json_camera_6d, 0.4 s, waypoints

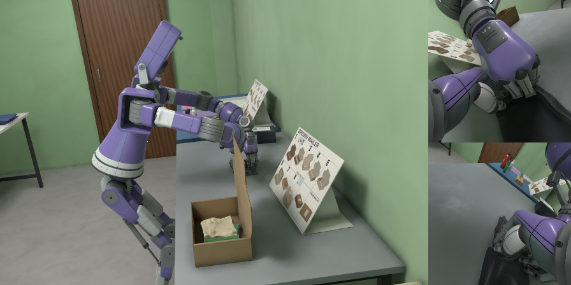R 106 125 1953, 9 94 34, -9 -33 94, 0, tips 14 36 124, 21 49 125, 3 49 125, -13 47 121. L 184 117 1955, 10 95 31, -9 -30 95, 1, tips 15 -35 125, 21 -50 125, 5 -52 125, -13 -47 122. Base. Camera 779, -9 -94 -33
{"right": {"position": [0.106, 0.125, 1.953], "rotation": [-0.992, 0.116, -0.049, -0.085, -0.334, 0.939], "gripper": 0.000, "thumb": [0.014, 0.036, 0.124], "index": [0.021, 0.049, 0.125], "middle": [0.003, 0.049, 0.125], "ring": [-0.013, 0.047, 0.121]}, "left": {"position": [0.184, 0.117, 1.955], "rotation": [-0.991, 0.119, -0.053, -0.087, -0.302, 0.949], "gripper": 0.001, "thumb": [0.015, -0.035, 0.125], "index": [0.021, -0.050, 0.125], "middle": [0.005, -0.052, 0.125], "ring": [-0.013, -0.047, 0.122]}, "base": [0.000, 0.000, 0.000]}

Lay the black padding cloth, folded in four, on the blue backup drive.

{"right": {"position": [0.105, 0.120, 1.950], "rotation": [-0.992, 0.112, -0.050, -0.085, -0.333, 0.939], "gripper": 0.000, "thumb": [0.018, 0.068, 0.110], "index": [0.019, 0.029, 0.115], "middle": [0.005, 0.040, 0.120], "ring": [-0.013, 0.047, 0.121]}, "left": {"position": [0.183, 0.111, 1.955], "rotation": [-0.992, 0.116, -0.053, -0.087, -0.305, 0.949], "gripper": 0.000, "thumb": [0.019, -0.068, 0.110], "index": [0.019, -0.031, 0.116], "middle": [0.005, -0.041, 0.120], "ring": [-0.013, -0.048, 0.122]}, "base": [0.000, 0.000, 0.000]}
